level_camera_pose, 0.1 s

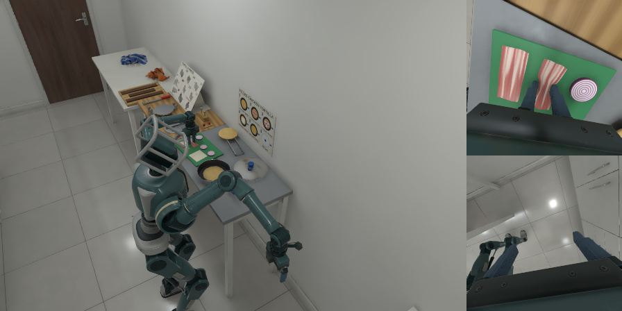R 186 1256 779, 0 100 0, 39 0 -92, 110. L -282 1414 1859, -1 100 0, 76 1 65, 26. Base. Camera 1439, 0 64 77, 100 -1 0
R547814445500600500539500408110 L430854715499600500576501565026 B500500500

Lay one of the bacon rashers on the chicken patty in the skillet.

L430853715499600500576501565016
